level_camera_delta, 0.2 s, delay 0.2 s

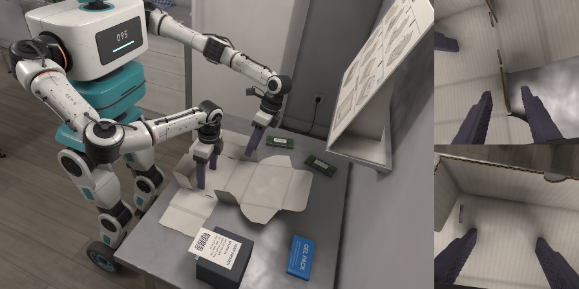R 3 727 702, 0 100 0, 38 0 93, 89. L 157 680 794, -23 97 -10, 44 20 88, 44. Base. Camera 741, 3 64 77, 100 -5 0

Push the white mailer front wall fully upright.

R500514499500500500501 L497525497500500500500 B500500500
